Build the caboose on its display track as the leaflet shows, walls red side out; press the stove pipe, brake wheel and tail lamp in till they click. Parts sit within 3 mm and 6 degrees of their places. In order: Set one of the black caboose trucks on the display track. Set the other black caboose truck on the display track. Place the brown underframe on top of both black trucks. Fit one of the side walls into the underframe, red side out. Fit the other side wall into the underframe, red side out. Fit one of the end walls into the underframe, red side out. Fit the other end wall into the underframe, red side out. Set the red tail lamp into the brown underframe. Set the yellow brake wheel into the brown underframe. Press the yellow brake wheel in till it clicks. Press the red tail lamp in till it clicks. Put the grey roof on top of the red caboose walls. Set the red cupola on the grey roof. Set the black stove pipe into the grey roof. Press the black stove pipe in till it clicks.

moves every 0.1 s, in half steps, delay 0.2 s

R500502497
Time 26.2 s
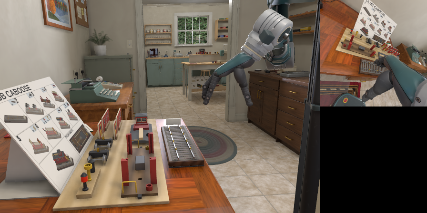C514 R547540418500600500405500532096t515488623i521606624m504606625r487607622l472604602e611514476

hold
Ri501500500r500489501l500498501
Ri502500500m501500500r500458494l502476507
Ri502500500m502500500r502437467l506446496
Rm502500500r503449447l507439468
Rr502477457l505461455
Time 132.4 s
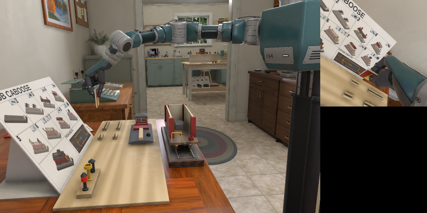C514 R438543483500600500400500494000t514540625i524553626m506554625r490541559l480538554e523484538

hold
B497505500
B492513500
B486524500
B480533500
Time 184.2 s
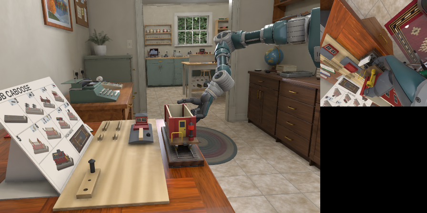C514 R521567497404510475510600502078t515501625i524594625m506595626r491540561l479539555e587497567

R562500492l500500502
R581500479502504501500r500500502e514500517
R565500442502510501500e476510472
R533500399500518500500e438518419
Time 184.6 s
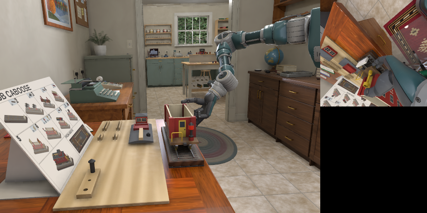C514 R527567497404510475510600502076t515501625i524592625m506593625r491540564l479539559e588497569

R510502373500522500500r499501501
R506500369500522500500
R509498374500522500500
R511496376500522500500
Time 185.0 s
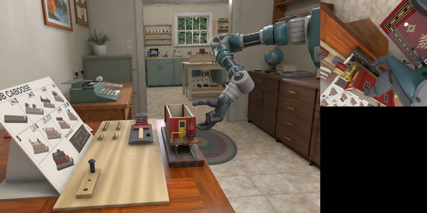C514 R535567481402510485510600501076t515501625i524592625m506593625r490540565l479539560e576502552

R511498376502522501500
R508498376502522501500e487516379
R507500386500520500500e495508394
R506498400499518502500
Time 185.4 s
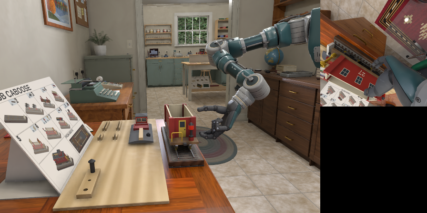C514 R537566456400510500510600500076t515501625i524592625m506593625r490540566l479539560e568510522

R503500422499514502500
R498500438500510500500
R490502463500506500500
R483504483
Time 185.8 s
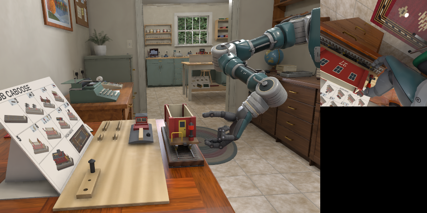C514 R538566437401509513509600499076t515501625i524592625m506593625r490540566l479539560e569513498

R487504497
hold
hold
hold
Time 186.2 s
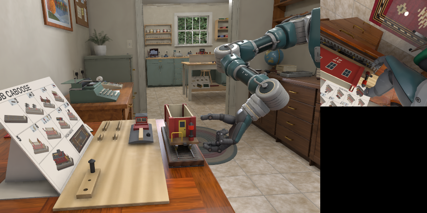C514 R535566432402510516510600499076t515501625i524592625m506593625r490540566l479539560e570514493

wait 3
R500502497
hold
hold
R501502498
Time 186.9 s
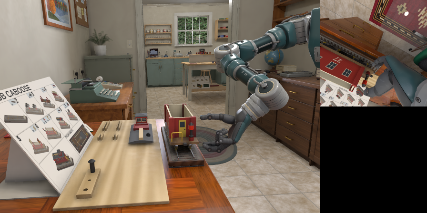C514 R535566432402510516509600499076t515501625i524592625m506593625r490540566l479539560e570514493

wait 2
R489502501500500497500
R475502505
R461504506
R459506505
R466506503
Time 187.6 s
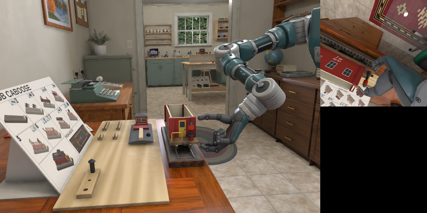C514 R532566433402511516511599499076t515501625i524592625m506593625r490540566l479539560e569513494

R477504502
hold
hold
R501502498
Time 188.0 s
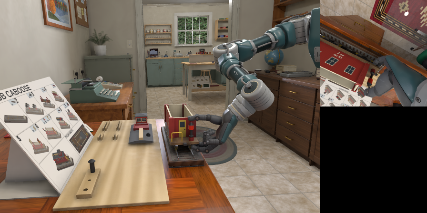C514 R525567434402511516511599499076t515501625i524592625m506593625r490540566l479539560e569513495

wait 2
R501502498500502500500t500503500i500495500m500495500
Rt500509500i500489500m500489500
Rt500510500i500488500m500488500
Rt500509500i500498500
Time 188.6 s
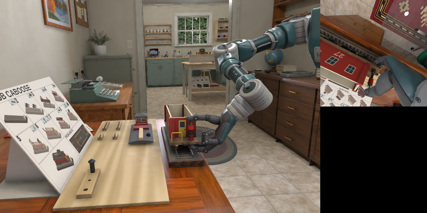C514 R525567434402511516511599498075t515502625i524591625m506592625r490540566l479539560e569513496

Rt500501500i500499500m500499500
Rt501512500i499494500m500494499r500500498l500500498
Rt502525497i499486499m500487497r500500497
Rt502535494i498481498m500482496l501500497
Rm500482496r500500497l501501497
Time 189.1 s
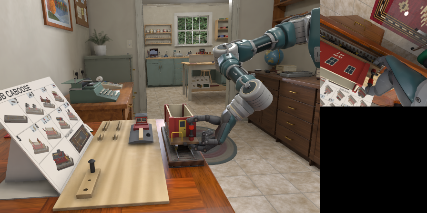C514 R525568434402511517511599498063t515508625i524586625m506585626r490540565l479539559e569513495

Rt502534492i498478497m499479495r500500497
Rt502533493l501500498
Rr500501497l500500498
Rt502533493l500500498
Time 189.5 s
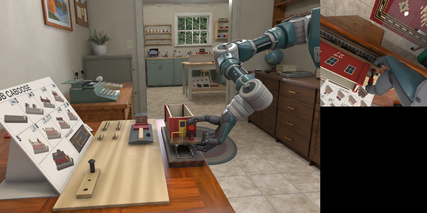C514 R525568434402511517511599498058t515512625i524584625m506584625r490540561l479540555e569513495

Ri499479497m500480495r500501497l500500498
Rl500501498
Rr500501498l500501498
hold
Rt500519498i499488499m500489498
Rt500502500i500499500m500499500r500499501l500499501
Rt500499500i500501500m500501500
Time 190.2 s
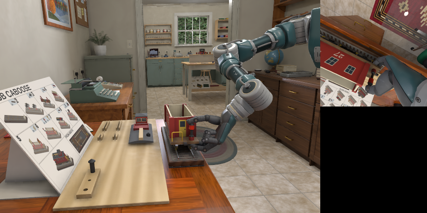C514 R525567434402511517511599498058t515511625i524584625m506584625r490542557l478541551e569513495

Rt500499500i500501500m500501500
Rt500498500i500501500m500501500
Rt500498500i500502500m500502500
Rt500492500i500507500m500507500r500500502l501500502
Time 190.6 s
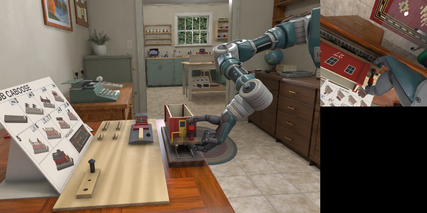C514 R525567434402511517511599498063t515509625i524587625m506587625r490541558l478540552e569513495

Ri499508500m500508500r500500504
R507502498t500495500i499504500m500504500r500499504l501499505
R517502499i500499500m500499500r500498503
R534502500r500499503l500499504
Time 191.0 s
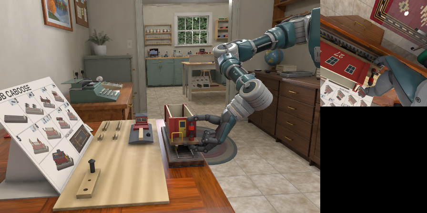C514 R525567434402511517511599498076t515503625i524593625m506593626r490541560l478540554e569513495

R550502503l500500502
R557502504t500501500i500499500l500500502
R553502503r500501501
R541502501r500501501
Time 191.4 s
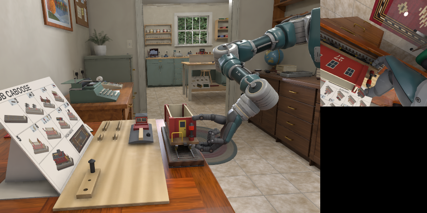C514 R531567434402511517511599498077t515501625i524592625m506592626r490539564l479539559e569514496

R527502499r500501501
R517502499r500500501
hold
hold
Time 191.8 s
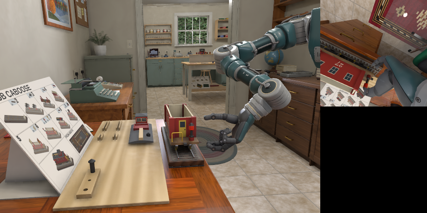C514 R539567435402511516511599498075t515502625i524592625m506592626r490540565l479539560e570515496

hold
R501488498t500503500i500495500m500495500
R501468498t500509500i500489500m500490500
R500440503493508499500t500510500i500488500m500488500
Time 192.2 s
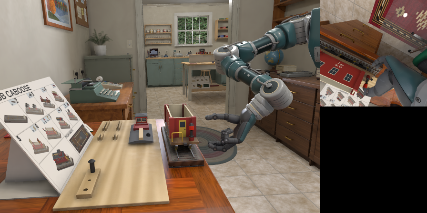C514 R540567435402511517511599498075t515502625i524592625m506592626r490540566l479539560e570516495

R498426509483518499500t500510500i500488500m500488500
R495436522466534497500t500509500i500488500m500488500e485470555
R491456532451546496500t500509500i500488500m500488500
R489470538443554496500t500510500i500495500m500494500
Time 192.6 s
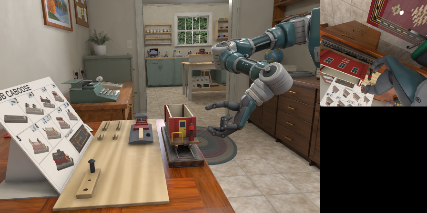C514 R540555437404513523511599490050t515513625i524577625m506578626r490540566l479539560e568511497

R489474541441556495500t500500499
R489472541441556495500t500509498i499494499m500494498r500501499l500500499
R489472541443556496500t500502500i500498500m500498500r500500501l501500500
R484472541443556496500t500504500m500499500r500500501
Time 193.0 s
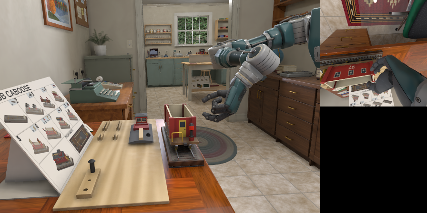C514 R538550445416528546505589454033t515522625i524569625m506569626r490540566l479539560e567512507

R477476543443558496500t500504500i500499500m500499500r500500501
R466478547444558498500t501516496i499492498m500492497r500500498l500500498
R452482548446560499500t500502500i500499500m500499500r499500500l499500500
R433486551448560500500t499496501i500503501m500503501
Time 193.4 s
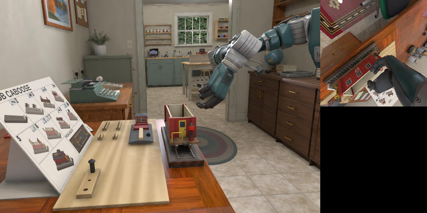C514 R535545455441555559479560423024t516527624i524566625m506566625r490540566l479539560e569515519

R418492554449562499500t499492502r500500501l500500501
R405496556450562500500
R400498557450564500500e514500551
R396500559450564500500
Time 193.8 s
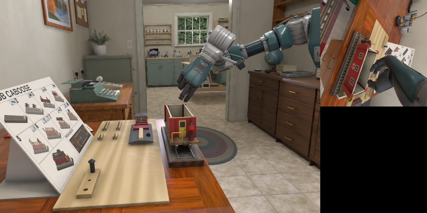C514 R521543466467577554445531423025t515527624i523567626m506567625r490540566l478539560e572518530

R396500559450564500500
R397502560453564500500
R399504561453562500500
R404520558455560501500
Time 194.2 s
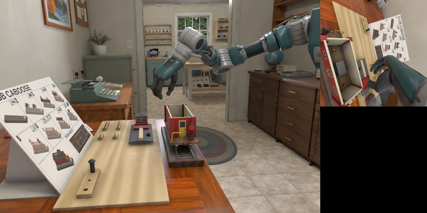C514 R501543477488593534415509448026t515527624i523567626m506567625r490540566l479539560e574519535

R412542554457556501500
R435572540467542501500
R458592525479528503500
R484598510490514502500
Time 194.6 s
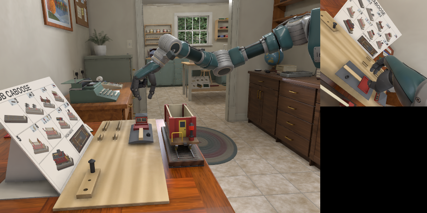C514 R482548488498600507401499486026t515527624i523567626m506567625r490540566l479539560e574521533

R497590500
R504574495
R504560495e506510502
R504542498
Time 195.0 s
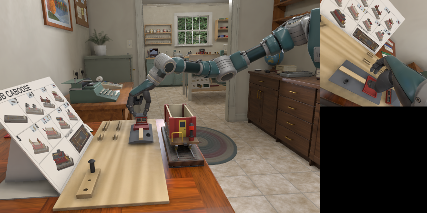C514 R478567490498600500400498495026t515527624i523567626m506567625r490540566l479539560e576527531

R504528498
R504514498
hold
hold
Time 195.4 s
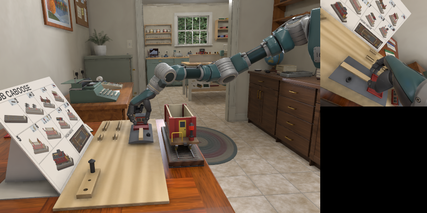C514 R478574490498600500400498495026t515527624i523567626m506567625r490540566l479539560e577530530

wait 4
R504498498
hold
hold
R504500498
hold
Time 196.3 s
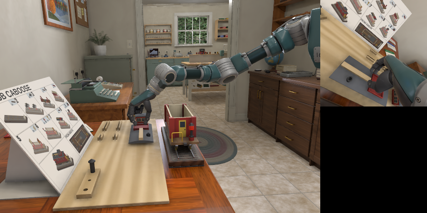C514 R478574490498600500400498494026t515527624i523567626m506567625r490540566l479539560e577530530

hold
R506510500
R506520500
R506528500498498499500
R504528498
R504524498
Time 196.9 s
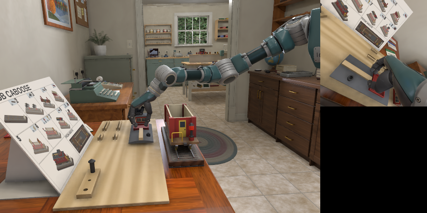C514 R479577490498600500400498494026t515527624i523567626m506567625r490540566l479539560e578531530

R504518498
hold
hold
hold
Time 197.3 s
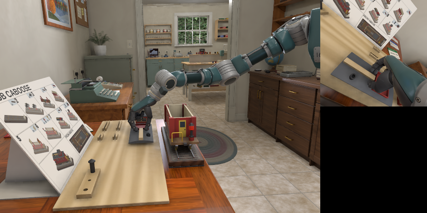C514 R479581490498600500400498494026t515527624i523567626m506567625r490540566l479539560e578532529

Rt500503500i500496500m500497500
Rt500505500i500494500m500495500
Rt500505500i500494500m500495500
Rt500505500i500493500m500495500
Rt500504500i500498500m500495500
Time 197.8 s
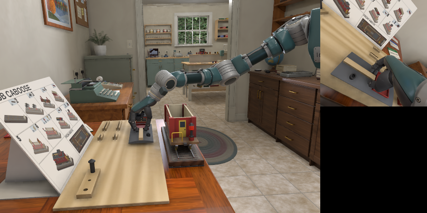C514 R479581490498600500400498494019t515529624i523563626m506564625r490540566l479539560e578532529

Rt500504500i500499499m500495500
Rt500504499i500495498m500498499
Rt501511496i499491497m499495497r500501498l500500498
Rt502518493i498488496m499491495r500500497l501500497
Rt502519493r500500497
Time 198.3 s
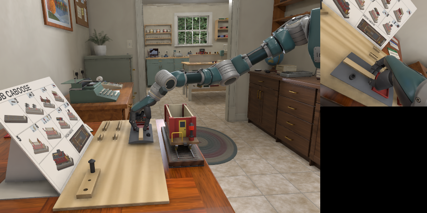C514 R479581490498600500400498494013t515532625i524560626m506560626r490540566l479539560e578532529

Rt502519493i498488496m500491496r500500497l501501497
Rr500500497
Rr500500497l500500498
Rr500500497l500500498
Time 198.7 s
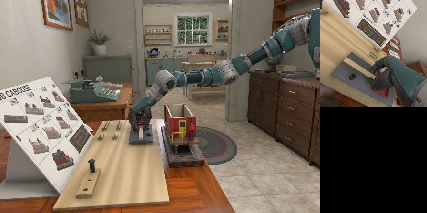C514 R479581490498600500400498494011t515534624i524559626m506560625r490540562l479540556e578532529

hold
Rr500501497l500501498
R504494498
R504482498
R504458498r499501499l500501499
R501430498
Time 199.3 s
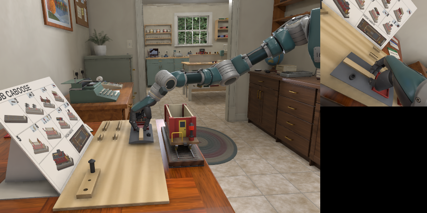C514 R479581490498600500400498494011t515534624i524559626m507560625r491541558l479540553e578532529

R503408500
R503394497r500501499l500501499
R507390495
R513390490e483452517
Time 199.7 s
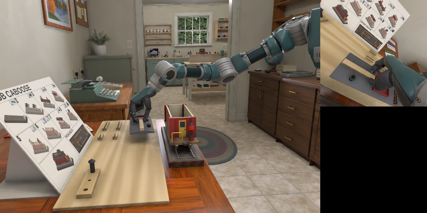C514 R479572490498600500400498494011t515533624i524559625m507560625r490542557l478541552e577529531

R531406479502500501500
R556430461
R579462444503502500500
R588484436
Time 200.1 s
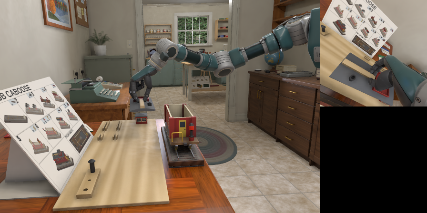C514 R481548489497600500400497494011t515533624i524558625m507560625r490542556l478542551e574522534

R591500433
R590504434504500498500
R583504439t504519493r500501500
R572504446
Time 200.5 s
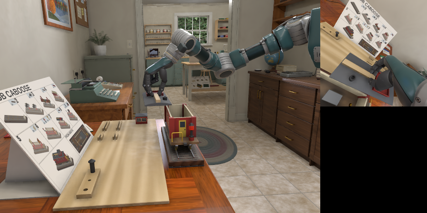C514 R497542477497600501400497495011t515533624i524558625m507560625r490542556l478542551e576525534

R560504457501502498500e503504503
R551506464
R535506474
R521514484501500498500
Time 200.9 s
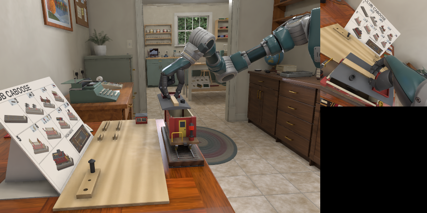C514 R512543467497600503400497495011t515533624i524559626m507559625r490543556l478542551e577528531

R509512492
hold
hold
hold
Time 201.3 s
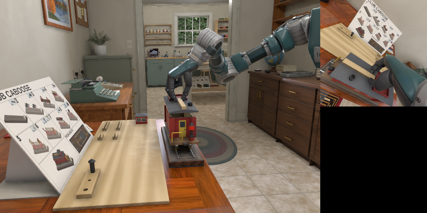C514 R517545464498600504400498496011t515533624i524559626m507559625r490543556l478542551e577529529

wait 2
R501506498
R502512501
R500514503499502502500
R500510503
hold
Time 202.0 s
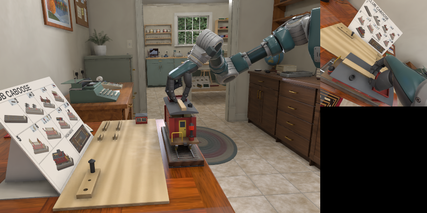C514 R516546464498600504400498496011t515533624i524559626m507559625r490543556l478542551e577530529

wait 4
R503502497
R501504496
R501508496
R501508498
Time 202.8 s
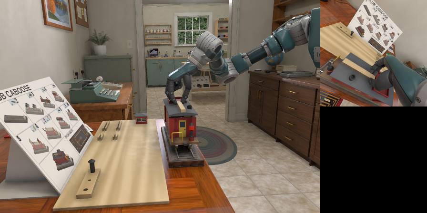C514 R516547464497600503400497496011t515533624i524559626m507559625r490543556l478542551e578531530

R503506497
R502504494
R502504494498500499500
R503506497
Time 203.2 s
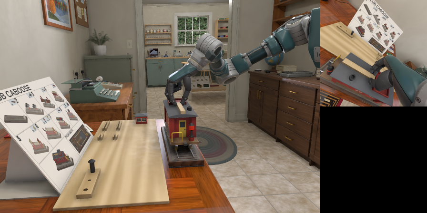C514 R516549464497600503400497496011t515533624i524559626m507559625r490543556l478542551e578531530

R503506500496500499500
R503508500494500500500
R502504501
R503504503
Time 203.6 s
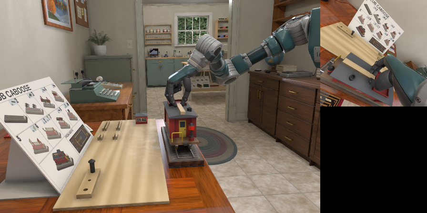C514 R516549464498600502400498497011t515533624i524559626m507559625r490543556l478542551e579532530

R502500501500500500500
hold
hold
hold
